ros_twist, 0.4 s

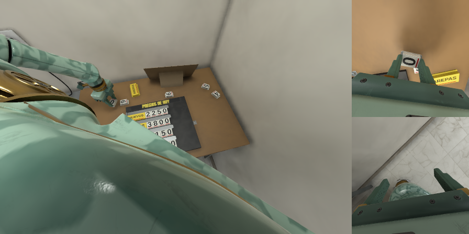R 54 -313 562, -3 -39 -92, -96 -23 13, 110. L 233 547 858, 0 0 -100, 93 37 0, 39. Base. Head 32 63. Camera 99 34 1416, 39 24 -89, 53 -85 0

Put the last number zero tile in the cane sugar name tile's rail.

right_twist: {linear: {x: 0.000, y: 0.000, z: 0.000}, angular: {x: 0.00, y: 0.00, z: 0.00}}
right_gripper: {position: 0.110}
left_twist: {linear: {x: 0.012, y: -0.293, z: 0.011}, angular: {x: -0.03, y: -0.01, z: -1.75}}
left_gripper: {position: 0.029}
cmd_vel: {linear: {x: 0.000, y: 0.000}, angular: {z: 0.000}}
head: {pan: 0.00, tilt: 0.00}
